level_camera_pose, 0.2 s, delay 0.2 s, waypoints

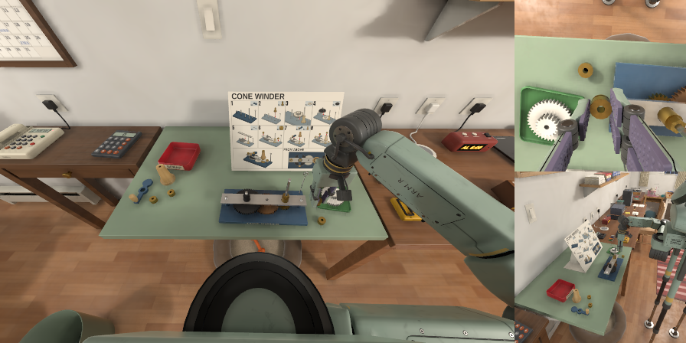R 188 444 279, 0 100 0, -100 0 -4, 22. Base. Head 1 49. Camera 543, 0 75 66, 100 0 0
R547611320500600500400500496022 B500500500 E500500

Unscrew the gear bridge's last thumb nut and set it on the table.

R563619312501600500411501546016
